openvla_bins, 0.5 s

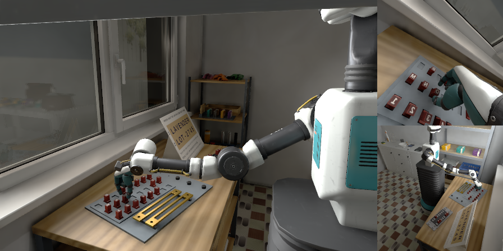R -253 268 935, -2 97 24, -82 -15 55, 17, tips 15 25 125, 15 69 126, 6 43 74, -10 40 66, -21 39 60. Base. Camera 544, 2 -97 -25

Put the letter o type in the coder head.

128 136 130 128 128 128 6 128 135 128 129 120 128 128 128 128 128 128 128 128 128 128 128 128 128
